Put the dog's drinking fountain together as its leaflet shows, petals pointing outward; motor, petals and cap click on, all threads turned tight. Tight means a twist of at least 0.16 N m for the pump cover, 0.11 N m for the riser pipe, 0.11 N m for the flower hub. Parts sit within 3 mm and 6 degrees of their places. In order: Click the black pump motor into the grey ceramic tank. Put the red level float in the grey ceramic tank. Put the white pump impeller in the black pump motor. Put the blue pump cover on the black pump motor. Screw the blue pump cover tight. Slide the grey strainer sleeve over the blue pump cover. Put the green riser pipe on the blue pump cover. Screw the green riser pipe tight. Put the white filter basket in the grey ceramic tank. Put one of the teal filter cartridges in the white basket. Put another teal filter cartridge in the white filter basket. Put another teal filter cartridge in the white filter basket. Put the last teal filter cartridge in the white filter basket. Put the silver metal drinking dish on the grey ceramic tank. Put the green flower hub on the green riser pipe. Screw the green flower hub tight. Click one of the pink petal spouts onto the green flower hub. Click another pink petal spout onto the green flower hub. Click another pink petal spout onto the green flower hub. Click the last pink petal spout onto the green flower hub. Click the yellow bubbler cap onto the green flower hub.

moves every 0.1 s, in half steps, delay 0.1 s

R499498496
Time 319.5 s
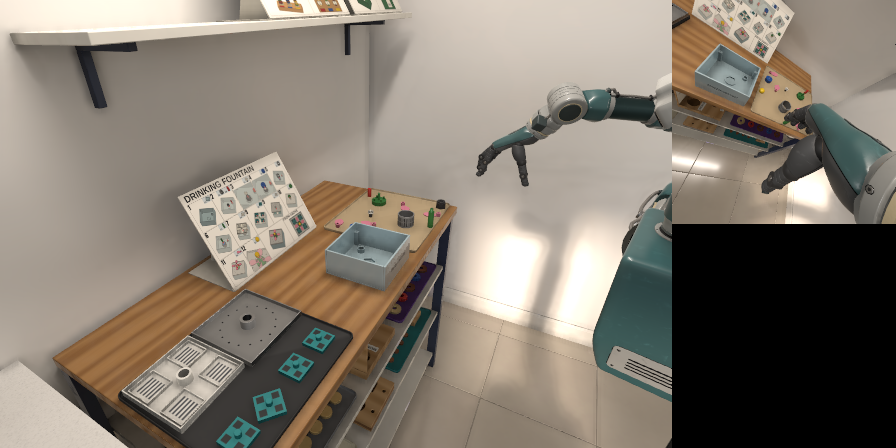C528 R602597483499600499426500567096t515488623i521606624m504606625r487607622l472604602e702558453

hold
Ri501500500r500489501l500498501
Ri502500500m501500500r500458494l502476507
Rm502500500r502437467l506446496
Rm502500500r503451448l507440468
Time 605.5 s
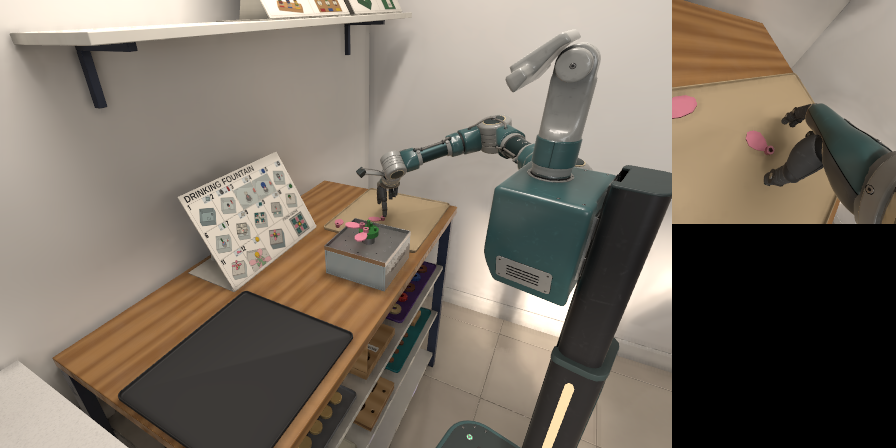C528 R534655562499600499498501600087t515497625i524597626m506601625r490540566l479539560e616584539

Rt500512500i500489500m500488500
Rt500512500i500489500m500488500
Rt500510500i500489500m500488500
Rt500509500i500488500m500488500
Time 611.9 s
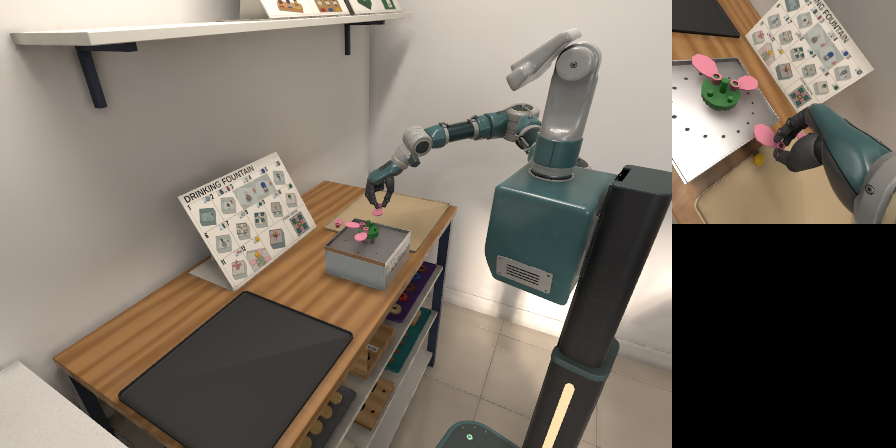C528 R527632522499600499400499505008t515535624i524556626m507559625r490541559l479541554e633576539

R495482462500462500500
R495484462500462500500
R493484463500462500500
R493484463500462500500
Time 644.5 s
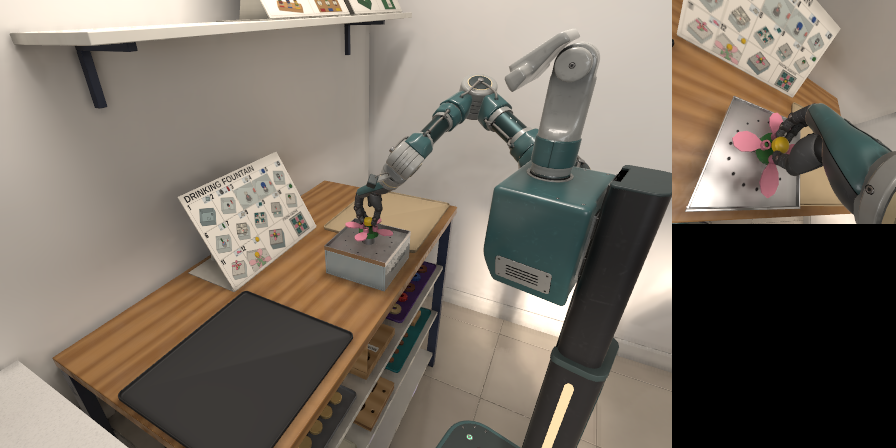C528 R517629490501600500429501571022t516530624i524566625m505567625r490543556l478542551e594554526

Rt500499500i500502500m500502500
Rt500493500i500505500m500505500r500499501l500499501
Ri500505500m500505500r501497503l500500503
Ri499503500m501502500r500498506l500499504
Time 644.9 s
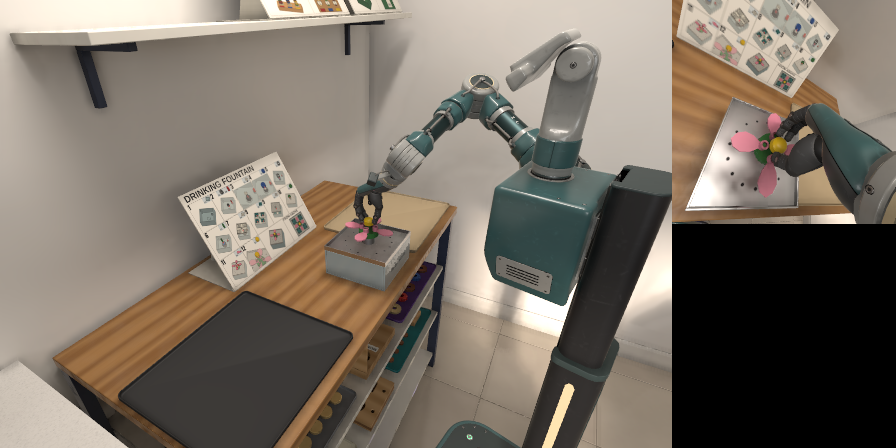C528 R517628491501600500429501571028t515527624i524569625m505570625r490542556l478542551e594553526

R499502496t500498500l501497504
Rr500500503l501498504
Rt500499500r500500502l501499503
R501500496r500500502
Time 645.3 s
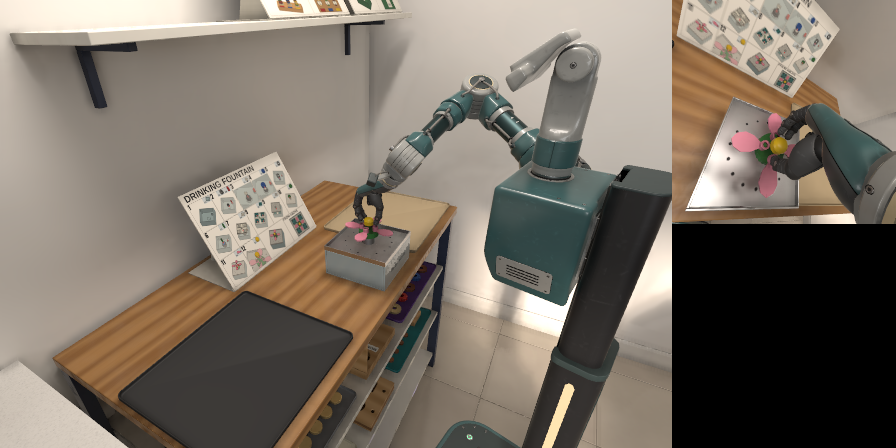C528 R517629490501600500429501571035t515522624i523572625m506572625r490540562l478539557e594553526

Rm500501500r500500502l500500502
Rr500500502
R500488498r500500502
R500464498
R506438492t500494500i500506500m500506500
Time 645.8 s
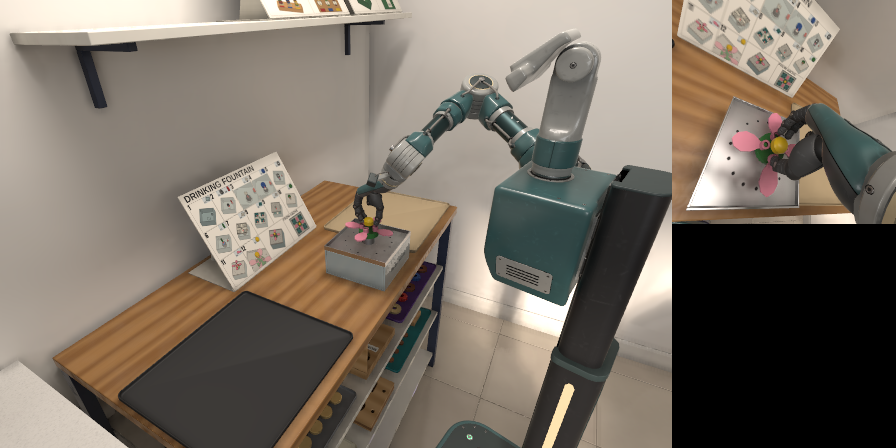C528 R517628490501600500429501571036t515522624i523572625m506573625r490540565l478539559e594553526

R517416486t500488500i500512500m500511500e533460492
R535414475t500484500i500516500m500515500e541454490
R555426463498500500500t500482500i500517500m500517500e547458491
R571446453t500482500i500517500m500517500
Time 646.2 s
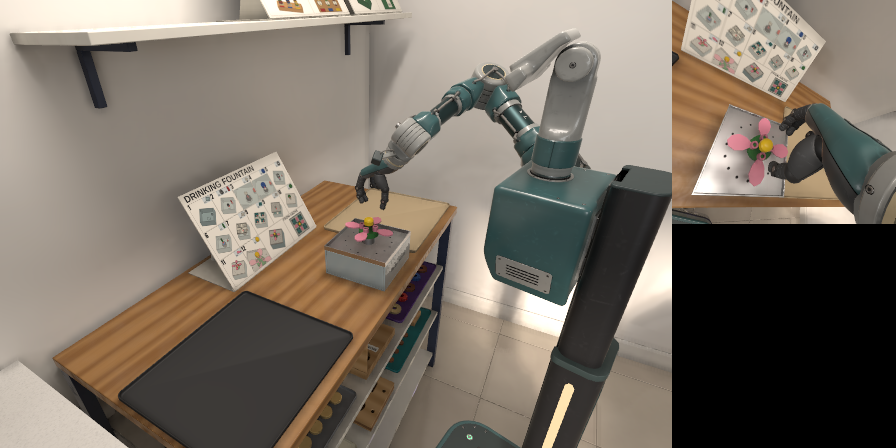C528 R521613488501600500429500571059t515511624i523584625m506584625r490540566l478539560e600545524

R580464448t500483499i500515499m500517500
R573480452
R555492465i500504499
R532498478
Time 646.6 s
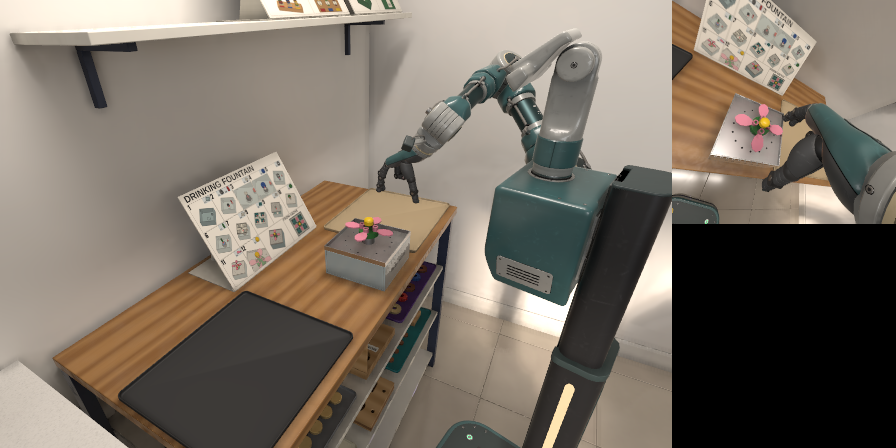C528 R537604479500600500429500571096t515489623i523604625m507605626r490540566l478539560e609539522

R512502489
hold
hold
hold
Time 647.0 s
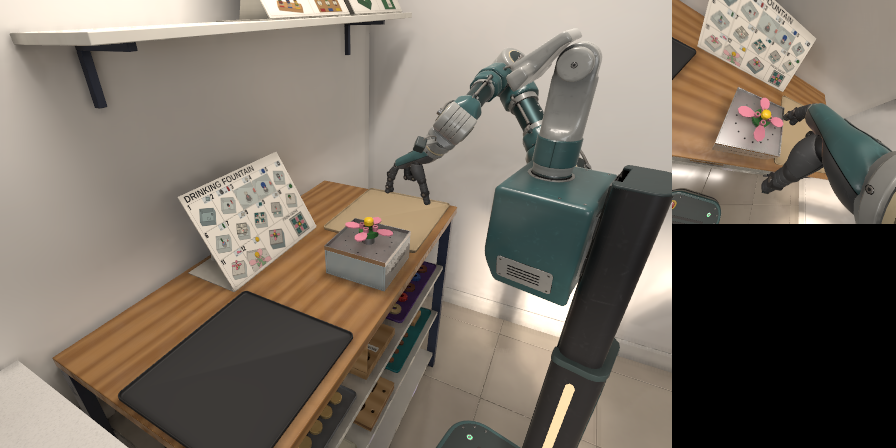C528 R541604477501600500429501571096t515488623i524606624m507606626r490540566l478539560e610538522

hold
hold
hold
hold
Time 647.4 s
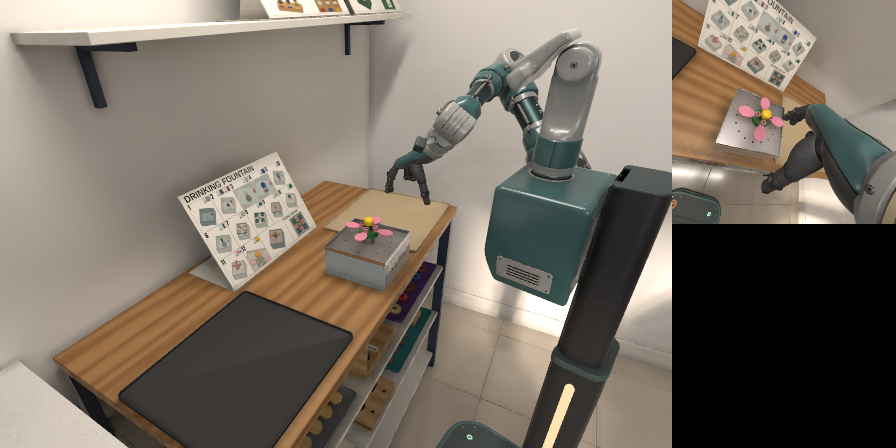C528 R541604477501600500429501571096t515488623i524606624m507606626r490540566l478539560e610538522

hold
hold
hold
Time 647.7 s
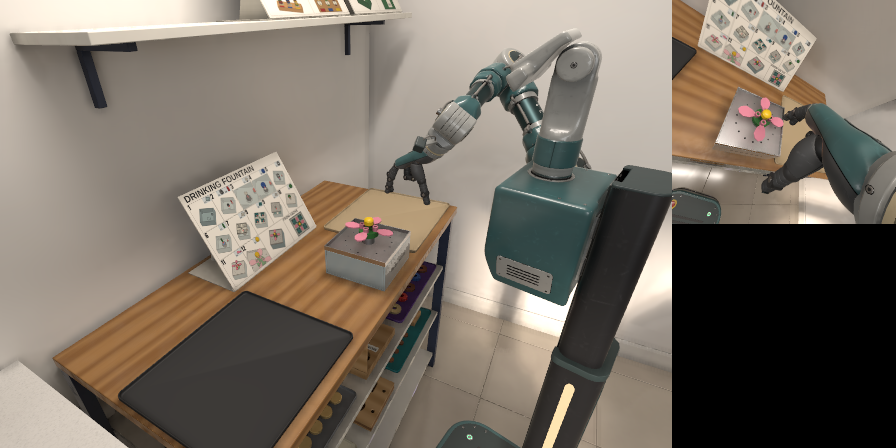C528 R541604477501600500429501571096t515488623i524606624m507606626r490540566l478539560e610538522

hold
hold
hold
hold
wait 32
done
